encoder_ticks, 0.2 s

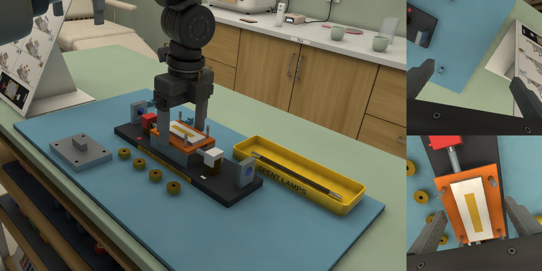R joints 106 22 -120 85 -67 17 -103, 590 -228 922, 0 0 -100, 97 -26 0, 84. L joints 121 -7 -128 54 -76 48 146, 626 70 1098, 0 0 -100, 0 100 0, 110. Torso joints 713. Camera 50 -554 1258, 78 40 -48, 49 -87 7
3254,2303,678,3014,1285,2239,876,84,3421,1969,596,2659,1186,2598,3714,110,713

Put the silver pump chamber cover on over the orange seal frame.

3259,2304,679,3015,1282,2243,875,90,3421,1969,597,2660,1186,2598,3714,110,713
